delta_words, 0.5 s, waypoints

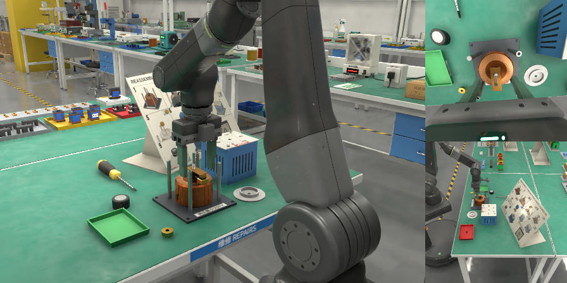R -34 369 890, 0 100 0, 78 0 63, 70. Base. Camera 469, 0 32 95, 100 -1 0

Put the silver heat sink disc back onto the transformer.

R right 1 up 21 away 1 tipaway 0 close 1 B500500500
